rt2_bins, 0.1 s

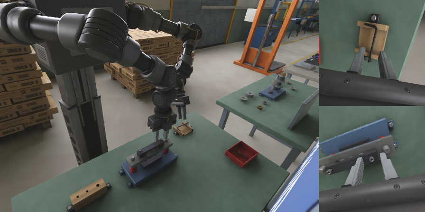R 495 41 138, 0 0 -100, 28 96 0, 36. L 427 318 62, 45 -25 -86, -84 22 -50, 30. Base. Camera 828 -402 670, -52 65 -55, 75 66 6

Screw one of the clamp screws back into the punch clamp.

0 128 128 127 128 128 135 214 128 128 128 128 128 128 186 128 128 128
